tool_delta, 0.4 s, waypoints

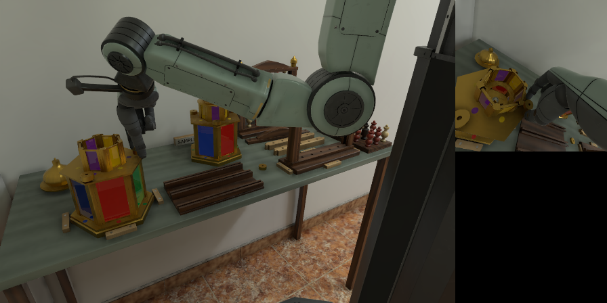R -212 267 585, 1 100 2, -32 -2 95, 14, tips 12 33 149, 29 79 151, 8 54 83, -13 49 74. Base. Camera 423, 0 43 90, 100 1 0

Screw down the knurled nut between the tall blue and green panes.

R500500500500500500486t497516499i504485498m500500499r500500500 B500500500
